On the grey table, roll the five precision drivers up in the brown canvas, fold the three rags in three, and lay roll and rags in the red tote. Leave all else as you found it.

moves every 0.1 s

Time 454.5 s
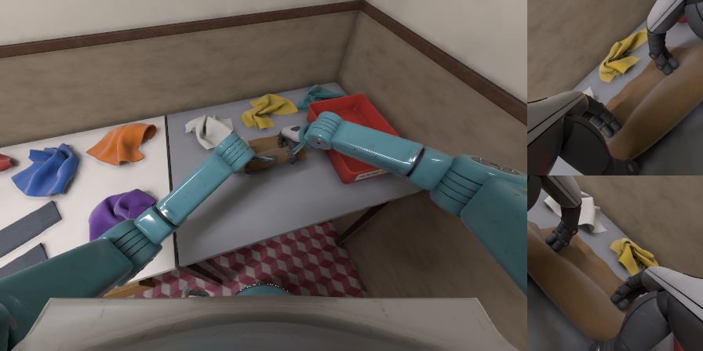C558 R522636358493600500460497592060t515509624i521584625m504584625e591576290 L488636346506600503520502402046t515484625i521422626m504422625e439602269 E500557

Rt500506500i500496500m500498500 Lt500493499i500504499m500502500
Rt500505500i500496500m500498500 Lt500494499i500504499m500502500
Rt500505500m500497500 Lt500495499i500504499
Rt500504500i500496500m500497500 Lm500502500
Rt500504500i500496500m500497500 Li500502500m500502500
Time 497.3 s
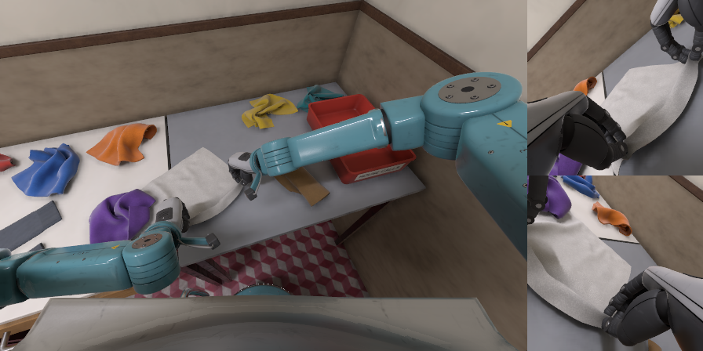C558 R486631326494600498428497569000t516541622i521556624m504556625e572551304 L452629294497599514542514411000t515458622i521444624m504444624e392588253 E500557

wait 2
Ri500496499
R500500501
R502500502 L502500502 B499500502
R505500504500501500500 L503500505500501500500 B497500506
R508500505500502500500 L505500508500502500500 B495500509
R509500507500503500500 L507500510500503500500 B494499512
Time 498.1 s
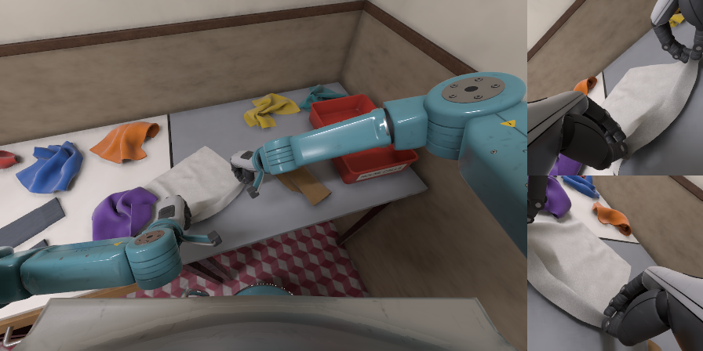C558 R488631328494600498429497570000t516541623i521555624m504556624e574551304 L453629296498599514541514410000t515458622i521444624m504444624e393588254 E500557

R512500509500503500500 L509500513500503500500 B493499515
R515500511500504500500 L511500515500503500500 B491500518
R516500511500504500500 L512500516500504500500 B490500520
R517500511500504500500e510495499 L512500517500505500500 B489499521
R518500512500504500500 L513499518501505500500 B489499521
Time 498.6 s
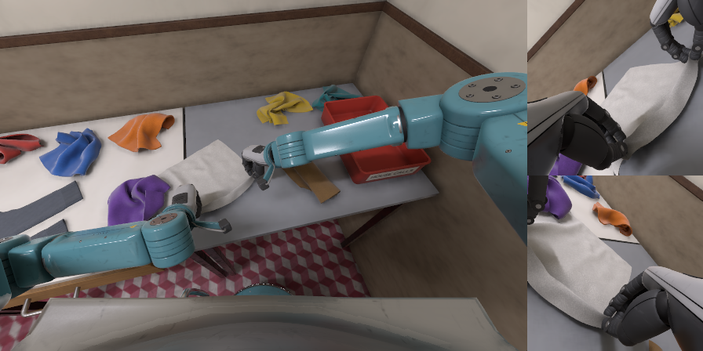C558 R496631333493600499433497575000t516541623i521555624m504556624e579550303 L459629304498599514535514407000t515458622i521444624m504444624e397589260 E500557

R519500512500504500500 L514499517500504500500 B489499521
R517500511500504499500 L514500516500504500500 B490499521
R516500510500504499500 L513500515500504500500 B490500520
R515500509500504500500 L512500514500504499500e507498511 B491500518
R513500508500503500500 L510500512500503499500 B492500515
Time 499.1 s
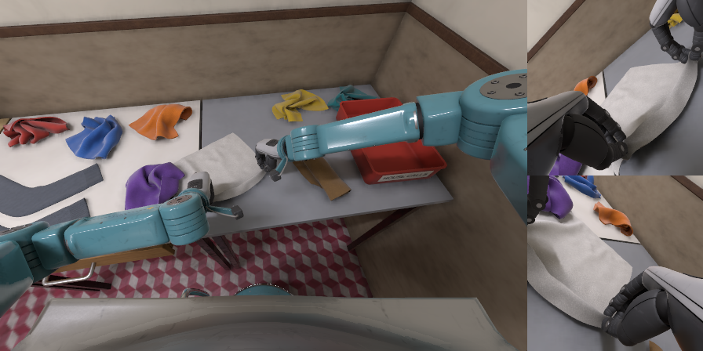C558 R505631339494600499439497579000t516541623i521555624m504556624e584549302 L466629312499599514528514405000t515458622i521444624m504444624e402590265 E500557

R511500506500503500500 L509500510501503500500 B494499513
R509500504 L506500507 B496499509
R505500503 L503500504500501500500 B497500506
R502500502 L502500502
R500500500
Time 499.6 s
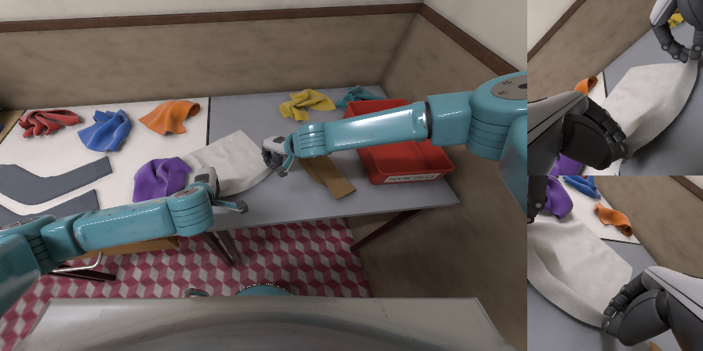C558 R509631341494600499441497581000t516541623i521555624m504556624e587548301 L469629316500599514525514404000t515458622i521444624m504444624e404590268 E500557

hold
hold
hold
hold
R501500500
R506500498500502500500 L503501501499501500500
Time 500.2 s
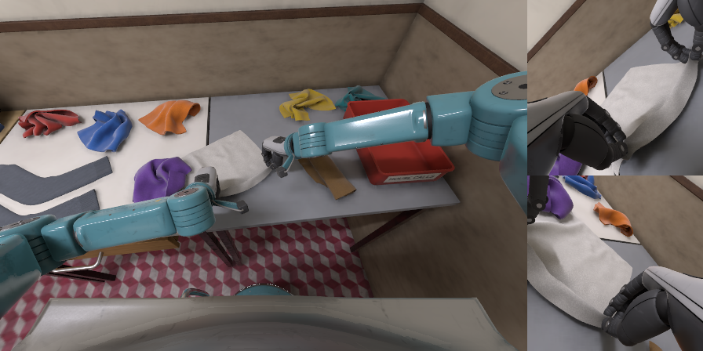C558 R509631341494600499441497581000t516541623i521555624m504556624e587548301 L469629316500599514525514404000t515458622i521444624m504444624e404590268 E500557

R510500496500505500500 L506502502498501500500
R513501494500506500500 L508503503498501499500
R513501495500505500500 L507503503498501499500
R513500495500505500500 L507503503498501499500
R513500495500506500500 L508503503497501500500
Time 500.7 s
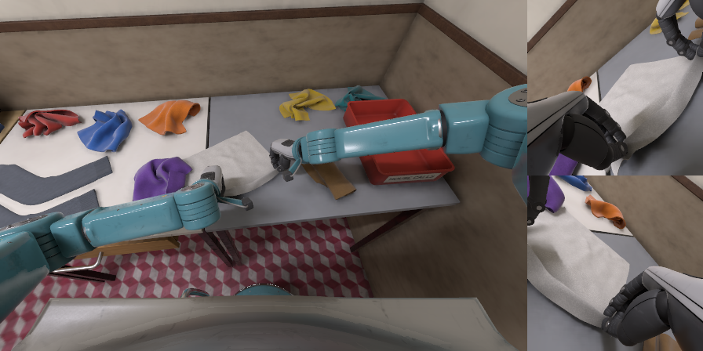C558 R515631338494600500449497586000t516541623i521555624m504556624e593550298 L473630317501599511523510403000t515458622i521444624m504444624e407591269 E500557

R513501495500506500500 L508503502497501500500
R512501494500506500500 L507502502498502499500
R509501489500506500500 L503502500499502499500
R506500484500506500500 L500501497499502500500
R504500481500507500500e505505496 L499501495499502500500
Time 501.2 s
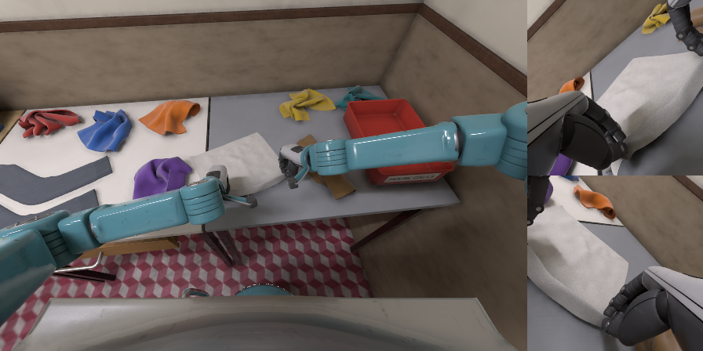C558 R520632334493600501458497591000t516541623i521555624m504556624e599553295 L475631317502600507521507402000t515458622i521444624m504444624e408591270 E500557

R503500481500507500500e503505497 L499501495499502500500
R503501481500507500500e503506497 L499501496498503500500
R503501481500507500500 L499501496
R504500481500507499500t500505499 L499500496499502500500
R503500482500507499500 L499500495499503500500
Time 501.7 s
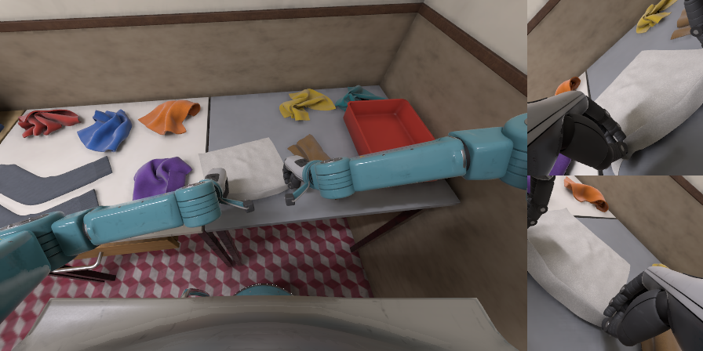C558 R522631323494600502471496596000t516541623i521555624m504556624e601556293 L475631315502600505516504401000t515458622i521444624m504444624e406590269 E500557

R500500484499505500500 L497500493499503499500
R497500487499504500500t500505498i500495498m500498499 L496500492499503499500
R496499488499503500500 L496500491499503500500
R496499488499503499500 L496500491498503500500
R496500488498503499500 L496499491498503500500
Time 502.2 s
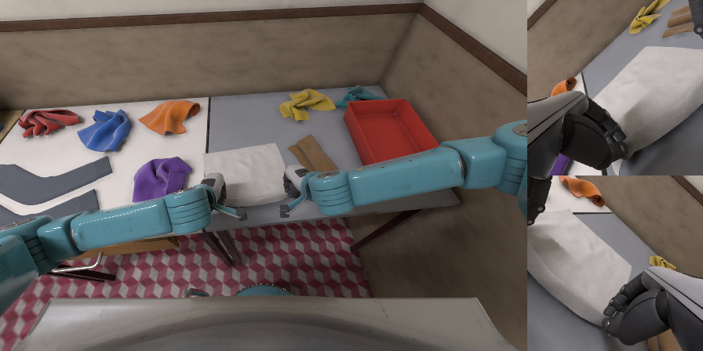C558 R522631317494600501478497598000t516541623i521555624m504555624e599559293 L473631311503600503511502401000t515458622i521444624m504444624e403589267 E500557

R496500487m500498500 L496499491
R496500488499502500500e494502502 L496500491499503500500
R496499489499503500500 L496500492499503500500
R497499493 L497500495
hold
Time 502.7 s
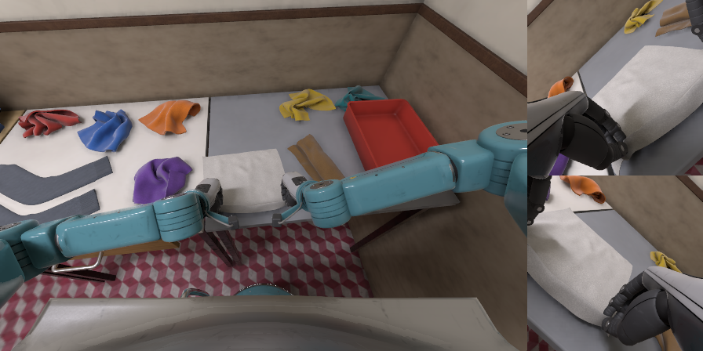C558 R520631311495600499483500599000t516541623i521555624m504555625e597561294 L471631306503600500506500400000t515458622i521444624m504444624e399588265 E500557

hold
hold
hold
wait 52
R502501499 L502500498
R504501497 L505500497e504500504
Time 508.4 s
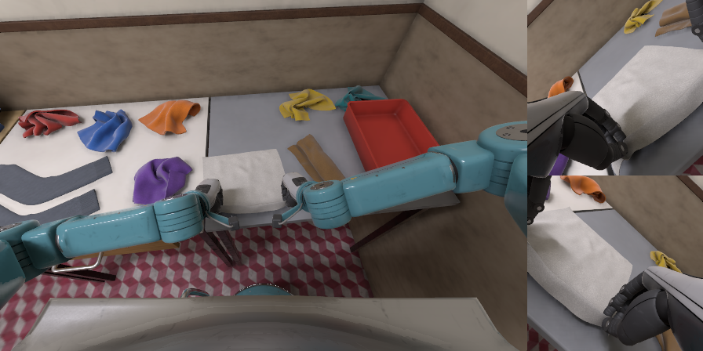C558 R520631310495600499483500599000t516541623i521555624m504555625e597561294 L472631305503600500506500400000t515458622i521444624m504444624e400588265 E500557

R507501496 L507500496
R508501495500499500500 L508500495500499500500
R509501495 L509501494
R509500495 L509501494
R507500496 L508501495
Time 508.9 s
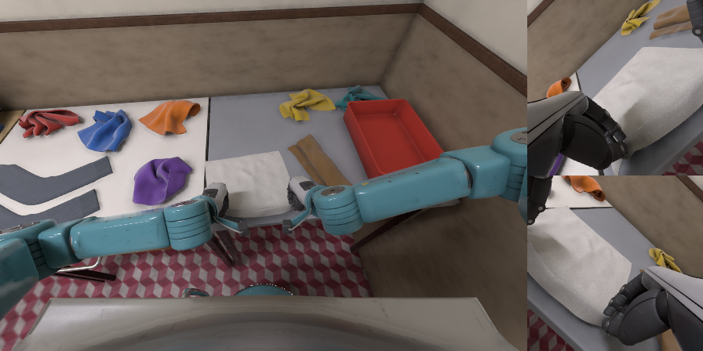C558 R524631307495600499482500598000t516541623i521555624m504555625e601561291 L476632303503600501507500400000t515458622i521444624m504444624e403591266 E500557

R505500498 L505500496
R503498500500499500500 L503498499
R501495502 L501494502499499500500
R499492505499500500500 L499491505
R498491508 L499490507499500500500
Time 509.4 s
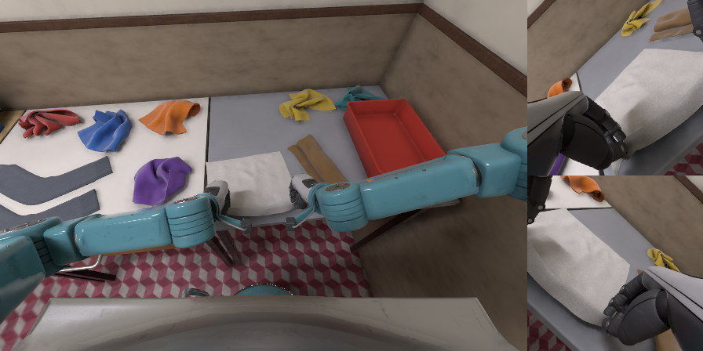C558 R525629309495600498482501598000t516541623i521555624m504555625e603560291 L477629304503600500508499400000t515458622i521444624m504444624e405591267 E500557

R498490511499500500500e498489505 L498490509
R498491512 L498491511499500500500
R498491513499500500500 L498492513498500500500
R498493514498500500500 L498493514
R497495516498500499500 L497495515499500500500
